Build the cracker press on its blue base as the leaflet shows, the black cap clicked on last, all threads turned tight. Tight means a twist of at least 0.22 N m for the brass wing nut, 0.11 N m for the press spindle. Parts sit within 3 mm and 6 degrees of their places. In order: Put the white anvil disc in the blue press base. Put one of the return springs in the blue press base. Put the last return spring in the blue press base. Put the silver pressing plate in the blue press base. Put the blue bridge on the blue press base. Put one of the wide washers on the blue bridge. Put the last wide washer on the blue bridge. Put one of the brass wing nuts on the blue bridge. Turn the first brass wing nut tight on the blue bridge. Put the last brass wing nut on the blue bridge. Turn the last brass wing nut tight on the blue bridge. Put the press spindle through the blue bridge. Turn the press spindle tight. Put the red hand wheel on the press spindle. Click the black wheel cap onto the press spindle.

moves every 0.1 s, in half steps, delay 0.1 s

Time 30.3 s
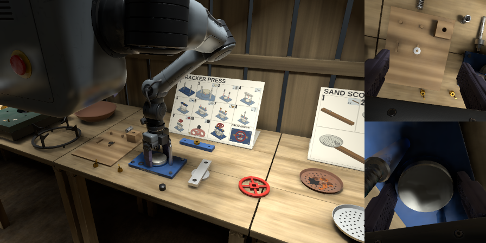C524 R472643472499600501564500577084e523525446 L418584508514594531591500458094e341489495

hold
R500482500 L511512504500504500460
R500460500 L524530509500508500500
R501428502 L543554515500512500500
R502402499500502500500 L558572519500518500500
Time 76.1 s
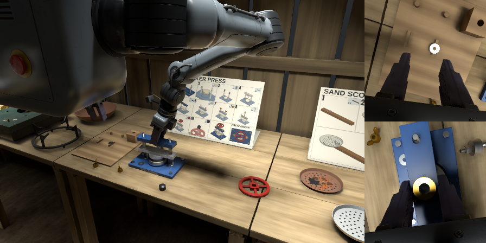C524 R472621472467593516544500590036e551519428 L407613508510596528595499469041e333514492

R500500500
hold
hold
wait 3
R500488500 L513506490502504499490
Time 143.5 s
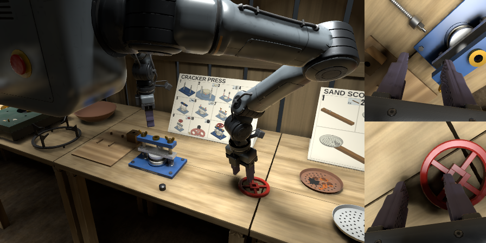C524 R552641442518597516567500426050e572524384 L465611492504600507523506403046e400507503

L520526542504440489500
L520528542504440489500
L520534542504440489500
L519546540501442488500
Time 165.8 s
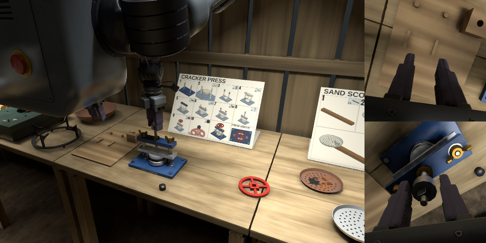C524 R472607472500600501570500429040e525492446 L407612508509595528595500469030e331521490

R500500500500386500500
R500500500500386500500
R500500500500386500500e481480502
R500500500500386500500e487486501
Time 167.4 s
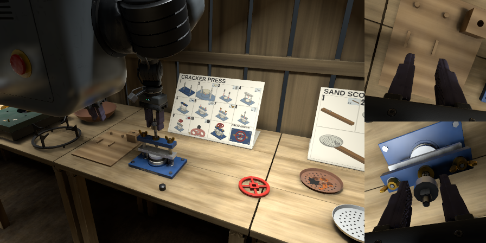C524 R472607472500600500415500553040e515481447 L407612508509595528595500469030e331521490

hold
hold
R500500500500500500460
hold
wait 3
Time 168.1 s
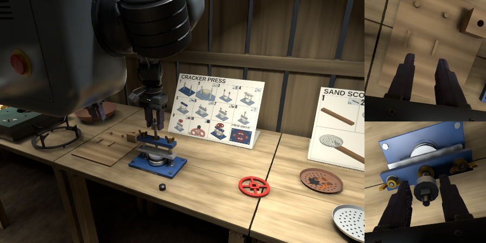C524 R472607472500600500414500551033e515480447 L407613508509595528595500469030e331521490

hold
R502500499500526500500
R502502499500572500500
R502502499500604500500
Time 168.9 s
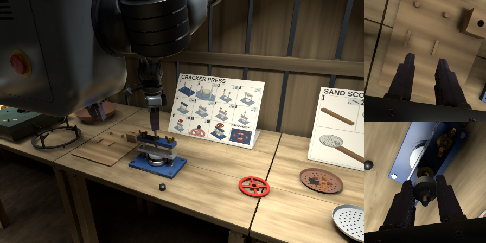C524 R472607472500600500488500599031e522489446 L407612508509595528595500469030e331521490

R502502499500614500500
R501502497500614500500e518530496
R501502497500614500500
R501502497500612500500
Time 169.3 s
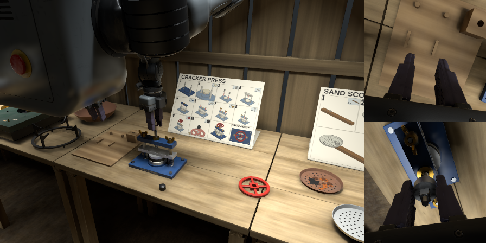C524 R472607473500600500569500573031e527496445 L407612508509595528595500469030e331521490

R501502497500612500500
R501502497500612500500
R501502497500614500500e514528496
R499502498500614500500
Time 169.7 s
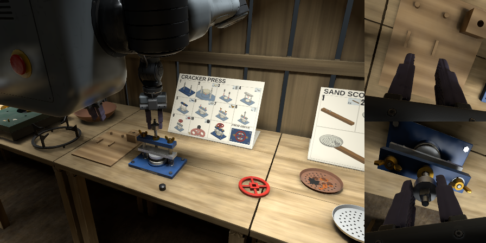C524 R472607473500600500600500495031e531504444 L407612508509595528595500469030e331521490

R499502498500612500500
R499502498501612502500e512528492
R499502498501614502500e504504498
R499502498500612500500e500500500
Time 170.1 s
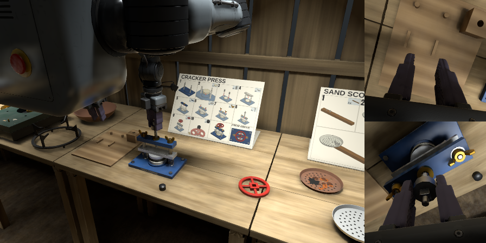C524 R472607473500600500560500420031e533510443 L407612508509595528595500469030e331521490

R499502498500612500500e500496500
R500502500500614500500e500500500
R500502500500614500500e500500500
R500502500500594500500e498494501
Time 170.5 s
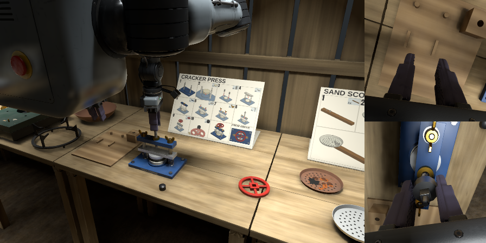C524 R472607472500600500477500403031e532509443 L407613508509595528595500469030e331521490

R500502500500564500500
R500502500500544500500
R500502500500538500500
R500502500500538500500e500506500
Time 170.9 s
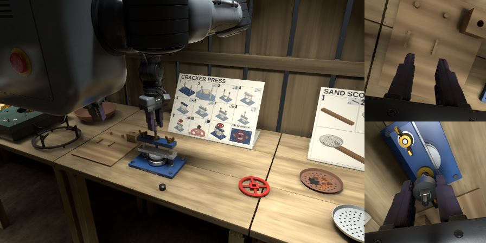C524 R472607472500600500429500429031e532509443 L407613508509595528595500469030e331520490

R500502500500538500500e495488504
R500502500500536500500
R500502500500536500500e498496501
R500502500500538500500
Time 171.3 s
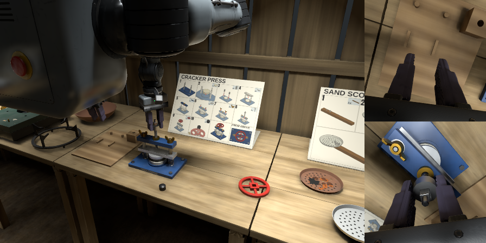C524 R472607472500600500412500453031e532509443 L407613508509595528595500469030e331521490

R500502500500538500500
R500502500500536500500
R500502500500536500500
R500502500500528500500
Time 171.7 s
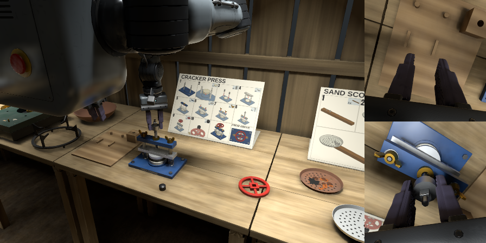C524 R472607472500600500402500480031e533510443 L407613508509595528595500469030e331521490

R500502500500514500500
hold
hold
R500500500500500500500
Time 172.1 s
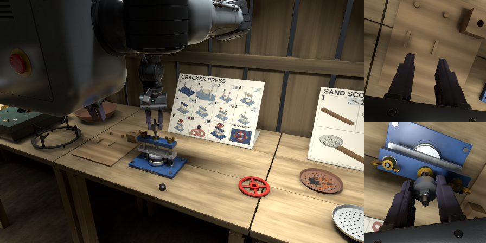C524 R472607472500600500400500494031e533511443 L407613508509595528595500469030e331521490

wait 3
R500500500500500500510
R500500500500500500509
hold
hold
R500500500500496500500
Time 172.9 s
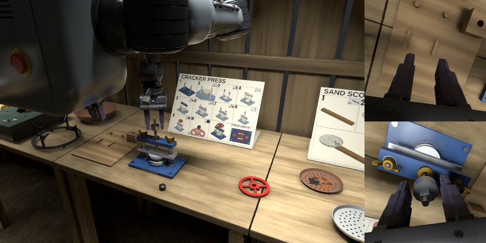C524 R472607472500600500400500494041e533511443 L407612508509595528595500469030e331521490

R500500500500458500500
R500500500500414500500
R500500500500394500500e490468507
R501500502502388499500
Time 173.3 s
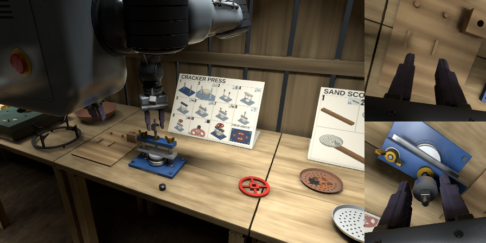C524 R472608472500600500408500461040e532510443 L407612508509595528595500469030e331521490

R501500502500386500500
R500500500500388500500e491474504
R500500500500388500500
R500500500500388500500e485466505
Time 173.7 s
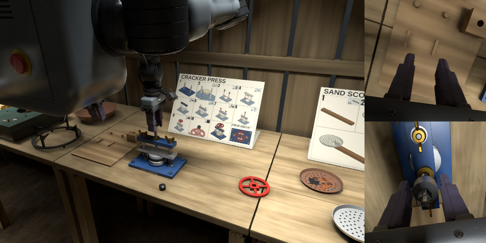C524 R472608472500600500470500405040e530503445 L407612508509595528595500469030e331521490

R500500500501388502500
R499498498500388500500
R500498500500388500500e477464507
R500500500500388500500
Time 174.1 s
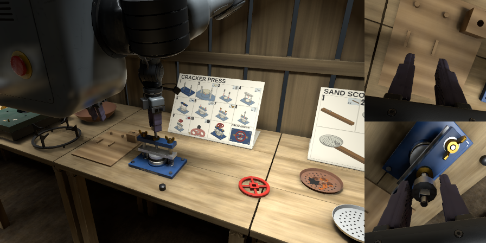C524 R472607472500600500553500415040e527496445 L407613508509595528595500469030e331521490

R501500502500388500500
R500502500500388500500
R500500500500388500500e473466504
R499500498500388500500
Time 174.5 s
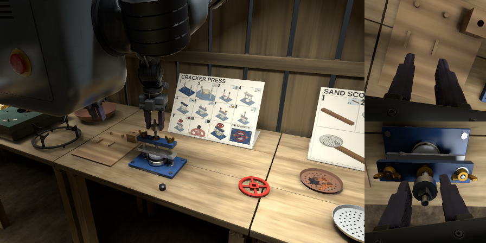C524 R472608472500600500599500486040e522489447 L407613508509595528595500469030e331521490

R500500500500388500500e489488501
R500500500500388500500e502500499
R500500500500388500500e500498500
R500498500500388500500e502500499
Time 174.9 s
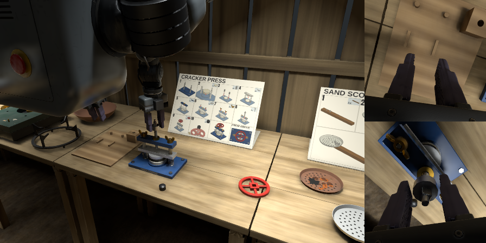C524 R472608472500600500574500567040e519485447 L407613508509595528595500469030e331521490

R500500500500388500500e500500500
R502500499500388500500e500500500
R501500502500388500500e500498500
R500500500498388501500e496496500
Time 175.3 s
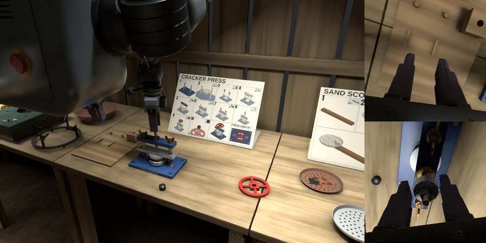C524 R472607472500600500497500600040e518485447 L407612508509595528595500469030e331520490

R500500500500388500500
R500500500500390500500
R500500500500426500500
R500500500500472500500
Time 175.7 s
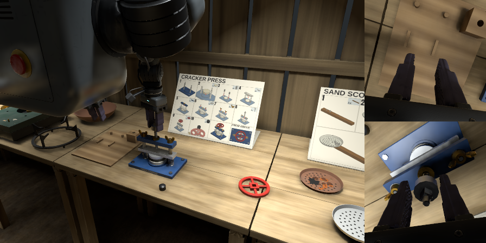C524 R472608472500600500422500563040e515481447 L407613508509595528595500469030e331521490

R500500500
hold
R500500500500502500460
R500500500
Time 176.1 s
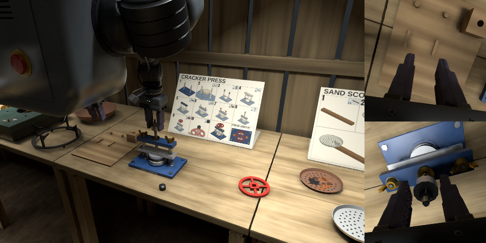C524 R472608472500600500415500553040e514481447 L407612508509595528595500469030e331521490

R500500500500500500500
hold
hold
hold
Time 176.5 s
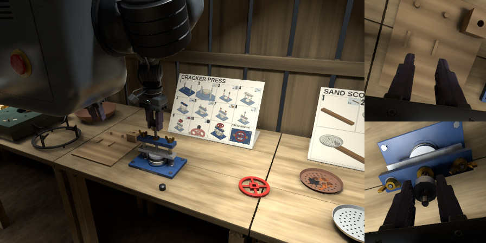C524 R472608472500600500415500553031e514481447 L407612508509595528595500469030e331521490

R502500499500504500500
R502500499500538500500
R502500499500584500500
R502500499500608500500
R502500499500612500500
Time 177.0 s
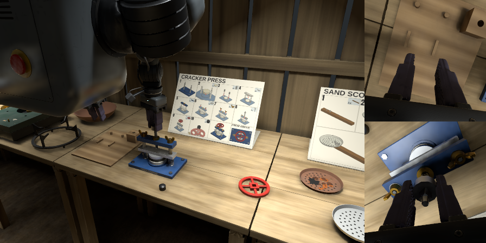C524 R472608472500600500436500577031e517483447 L407612508509595528595500469030e331521490

R502500499500612500500
R501500497500612500500e525532497
R501500497500612500500
R499500498500612500500
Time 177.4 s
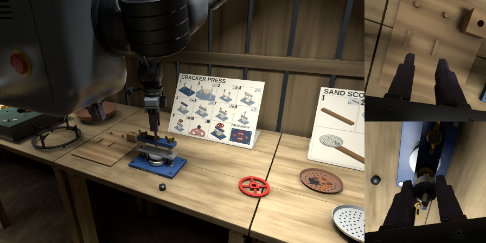C524 R472608472500600500518500598031e523491447 L407612508509595528595500469030e331520490

R499500498500612500500e520530495
R499500498500612500500
R499500498500612500500
R499500498500612500500
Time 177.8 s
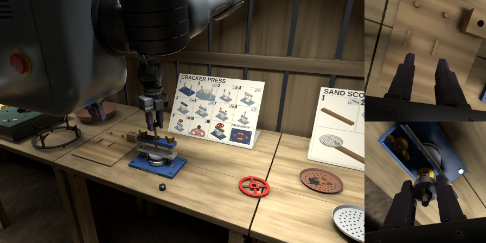C524 R472608473500600500587500550031e528498446 L407613508509595528595500469030e331521490

R499500498500612500500e517530494
R499500498500612500500
R500500500500612500500e513526494 Le500500500
R500500500500612500500
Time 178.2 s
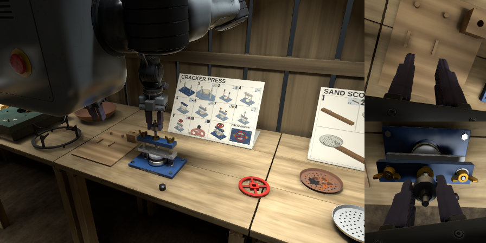C524 R472608472500600500594500466031e531505444 L407612508509595528595500469030e331521490

R500500500500612500500
R500500500500614500500e502510499
R500500500500612500500e500498500
R500500500500612500500e500500500
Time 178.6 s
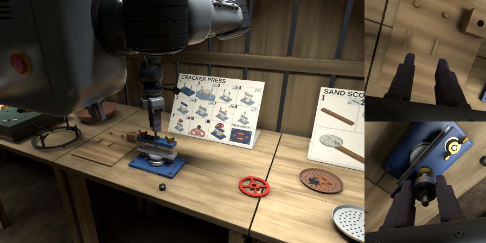C524 R472608472500600500535500406031e533510443 L407613508509595528595500469030e331521490

R500500500500612500500e500498500
R500500500500612500500e500502500
R500500500500612500500e500498500
R500500500500612500500e500504500
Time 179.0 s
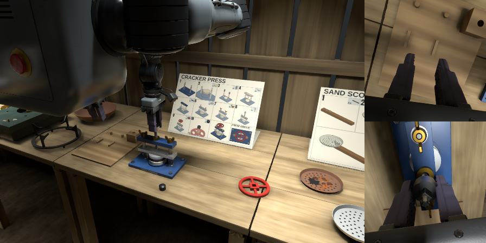C524 R472608472500600500451500413031e533510443 L407613508509595528595500469030e331521490

R500500500500586500500
R500500500500556500500e500498500
R500500500500542500500e494482505
R502500499500538500500
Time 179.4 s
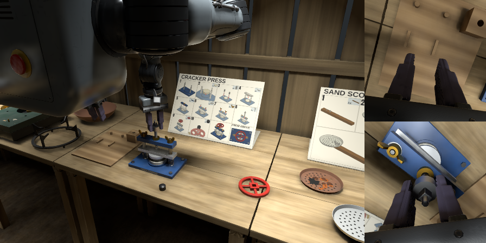C524 R472608472500600500408500461031e533511443 L407612508509595528595500469030e331521490

R502500499500536500500
R502500499500534500500
R502500499500524500500
hold
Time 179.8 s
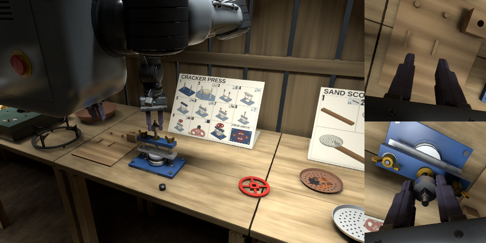C524 R472609472500600500401500488031e533511443 L407612508509595528595500469030e331521490

hold
R502500499500500500510
R502500499500500500509
hold
hold
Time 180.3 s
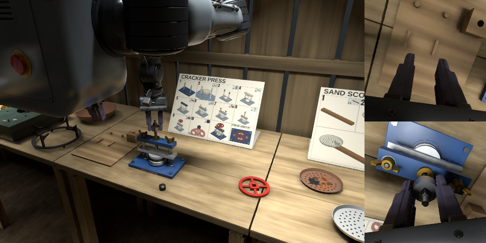C524 R472609472500600500400500493031e533511443 L407612508509595528595500469030e331521490

R500500500500496500500
R498500501500460500500
R498500501500414500500e490472507
R500500500500392500500
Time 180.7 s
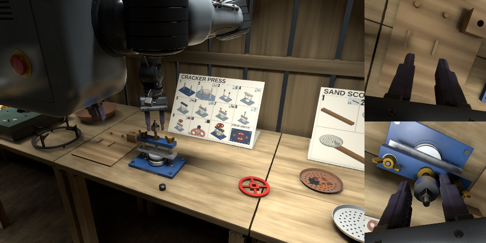C524 R472609472500600500402500480040e533511443 L407613508509595528595500469030e331521490

R500500500500390500500
R499500498500388500500e487472506
R500500500500388500500
R501498502500388500500e489464505
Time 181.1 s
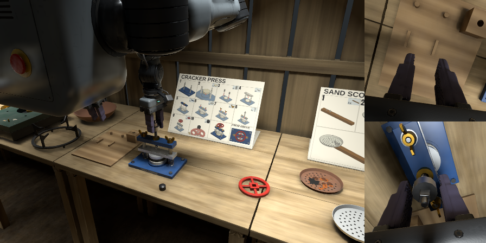C524 R472609472500600500450500413040e530504445 L407613508509595528595500469030e331520490

R500500500500388500500
R500500500500388500500
R500500500500388500500e480464505
R500498500500388500500
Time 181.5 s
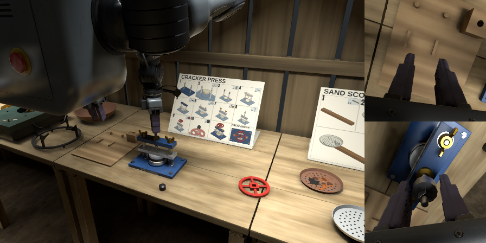C524 R472609472500600500534500406040e527497446 L407613508509595528595500469030e331520490

R500498500500388500500
R500500500501388502500e481468502
R500500500501388502500
R500500500500388500500e481478502
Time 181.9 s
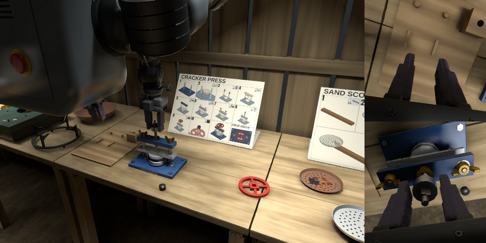C524 R472609472500600500594500465040e522489447 L407612508509595528595500469030e331520490

R500500500500388500500e487488501
R500500500500388500500e500498500
R500500500500388500500
R500500500500388500500e500500500
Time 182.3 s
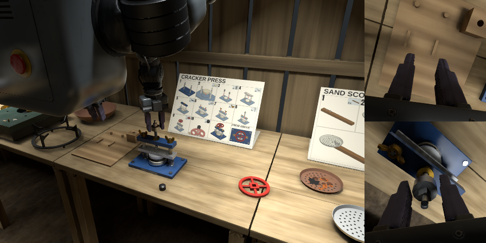C524 R472609472500600500587500549040e519486447 L407612508509595528595500469030e331521490

R500500500500388500500e504506500
R502500499500388500500e500498500
R500500500500388500500e500498500
R500500500500388500500e500500500
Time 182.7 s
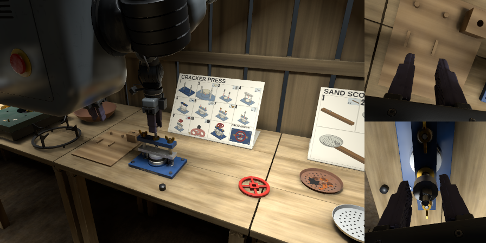C524 R472609472500600500519500598040e519486447 L407612508509595528595500469030e331520490

R500500500500388500500e500500500
R500500500500388500500
R500500500500392500500
R500500500500428500500
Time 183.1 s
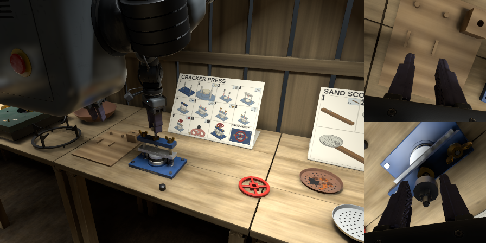C524 R472609472500600500437500578040e517485447 L407613508509595528595500469030e331520490

R500500500498472501500
hold
hold
R500500500500502500460
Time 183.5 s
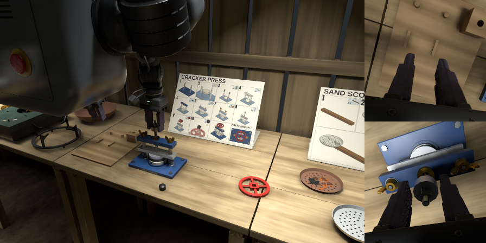C524 R472609472500600499415501553040e515482447 L407613508509595528595500469030e331520490

hold
hold
hold
hold
hold
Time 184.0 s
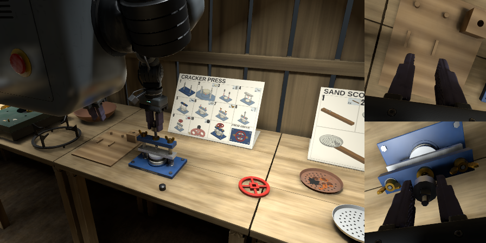C524 R472609473500600499416500554031e515483447 L407612508509595528595500469030e331520490

R501500497500502500500
R501500497500538500500
R501500497500584500500
R501500497500608500500
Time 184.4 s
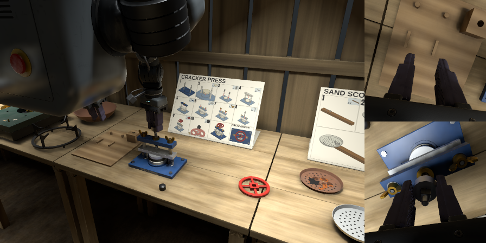C524 R472609473500600500429500571031e516484447 L407612508509595528595500469030e331520490

R501500497500614500500
R501500497500614500500
R501500497500614500500
R499500498500614500500
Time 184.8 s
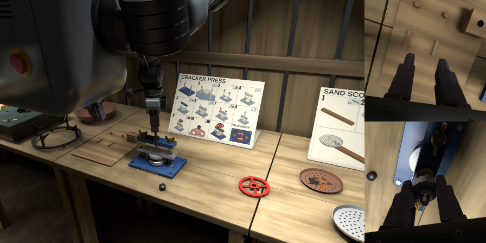C524 R472609472500600500507500600031e523491447 L407612508509595528595500469030e331520490

R499500498500614500500e520530495
R499500498500614500500
R499500498500614500500
R499500498500612500500
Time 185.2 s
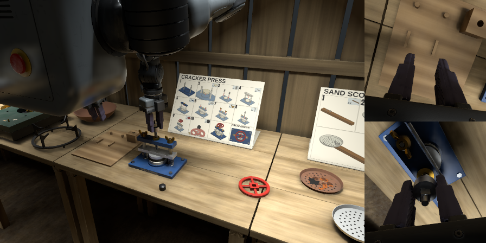C524 R472609472500600500581500558031e528498446 L407612508509595528595500469030e331520490

R499500498500612500500e515528495
R500500500500614500500
R500500500500614500500
R500500500500614500500
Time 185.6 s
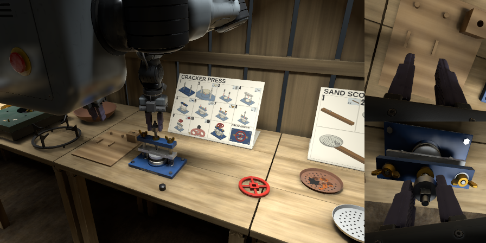C524 R472609472500600500597500476031e531505444 L407612508509595528595500469030e331520490

R500500500500612500500e510526493
R500500500500612500500e508518494
R500502500500614500500e500500500
R500502500500614500500
